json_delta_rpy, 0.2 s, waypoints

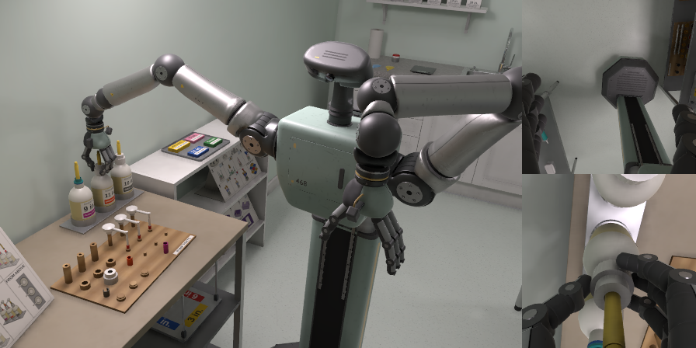R 202 -858 174, 1 0 -100, -41 91 -1, 35, tips 0 -24 145, 23 16 144, 0 29 147, -23 19 145. L 425 232 420, 0 0 -100, 0 -100 0, 126, tips 0 76 145, 23 -74 147, 0 -74 147, -23 -74 147. Base. Camera 1174 481 940, -75 -49 -44, -56 82 5

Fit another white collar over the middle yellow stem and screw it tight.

{"right": {"position": {"x": -1.8, "y": 1.2, "z": 0.7}, "rotation": {"roll": 0.0, "pitch": 0.1, "yaw": -28.1}, "grip": 0.16, "thumb": {"thumb_x": 0.0, "thumb_y": 21.4, "thumb_z": -7.7}, "index": {"index_x": 0.0, "index_y": -3.7, "index_z": -0.6}, "middle": {"middle_x": 0.0, "middle_y": -18.7, "middle_z": -4.5}, "ring": {"ring_x": 0.0, "ring_y": -5.8, "ring_z": -0.9}}, "left": {"position": {"x": -0.5, "y": 0.8, "z": 0.0}, "rotation": {"roll": -0.1, "pitch": -0.1, "yaw": 0.0}}, "base": {"forward": -0.1, "left": 0.1, "turn_left": 0.0}}
